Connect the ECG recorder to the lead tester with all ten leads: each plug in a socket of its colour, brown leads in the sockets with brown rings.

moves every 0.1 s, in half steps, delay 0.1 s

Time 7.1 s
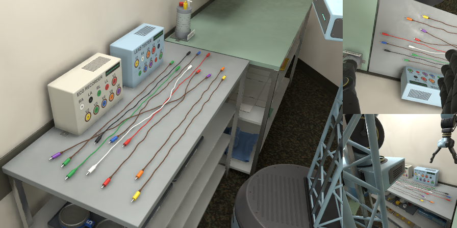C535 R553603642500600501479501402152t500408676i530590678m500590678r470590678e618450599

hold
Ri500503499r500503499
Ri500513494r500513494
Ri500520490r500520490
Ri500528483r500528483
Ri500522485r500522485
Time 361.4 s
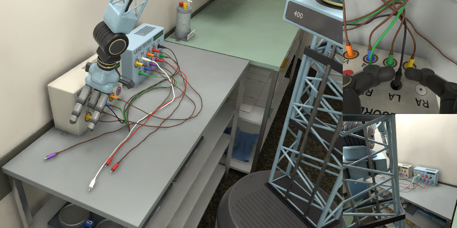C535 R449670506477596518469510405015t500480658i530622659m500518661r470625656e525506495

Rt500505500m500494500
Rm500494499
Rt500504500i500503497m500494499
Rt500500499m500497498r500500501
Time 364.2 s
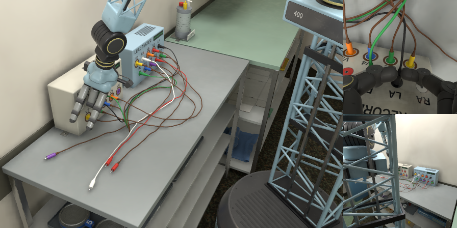C535 R447669507477596518469510406010t500482657i530617663m500515659r470618663e525506496

R506490497t500498500m500502500r500508493
R509484495r500505496
R510476485500496500500t500501500m500499500
R513472474498488498500
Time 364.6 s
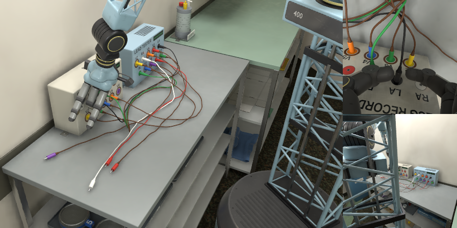C535 R448667506477596518469510405018t500478657i530619662m500519660r470624658e526504496

R508474455498478498500
R502482433496468497500
R493500410493460495500
R483516395493452495500
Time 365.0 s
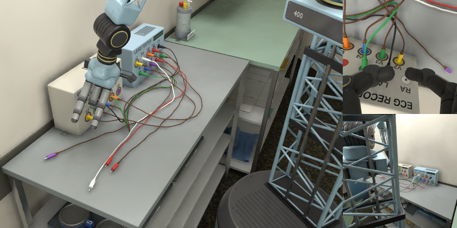C535 R450662495476596512487509401016t500479657i530619662m500519660r470625657e527500498

R472530393491450493500
R463540396491450491500
R449544414491454489500
R439546431493456489500
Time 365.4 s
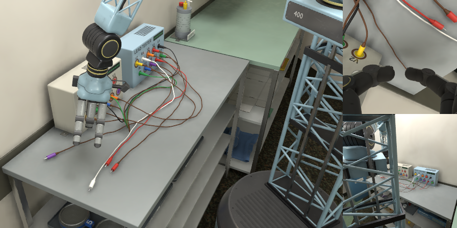C535 R445668476478598501517505402016t500479657i530619662m500519660r470625657e523508504

R431544450493456489500
R426536469493458491500
R424530487493460493500
R428522501495464495500
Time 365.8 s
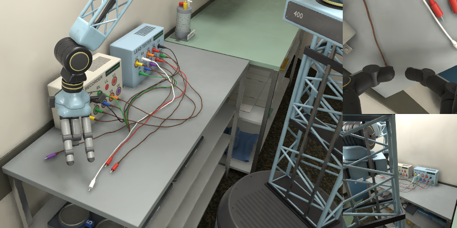C535 R432676464488599492547499412016t500479657i530619662m500519660r470625657e515533514

R438518508498470496500
R455512510498478498500
R473510507498486500500
R486504504500492500500
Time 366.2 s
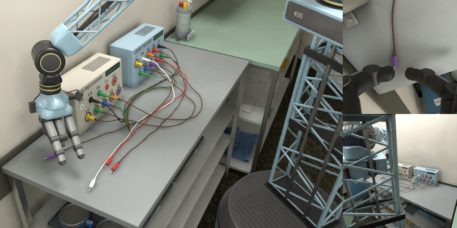C535 R419680465494599488565495424016t500479657i530619662m500519660r470625657e513554515

R494500501
hold
hold
R500518502
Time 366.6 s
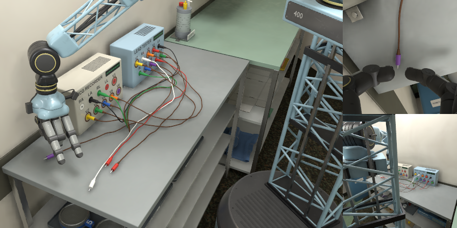C535 R417680465495599488568495427016t500479657i530619662m500519660r470625657e514557514

R502538502
R504556499
R502554500
R502548502500500502500
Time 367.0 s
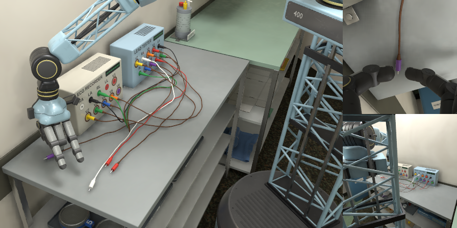C535 R417687466495599488568494427016t500479657i530619662m500519660r470625657e514563513

R500538502
R500526500
R500518500
hold
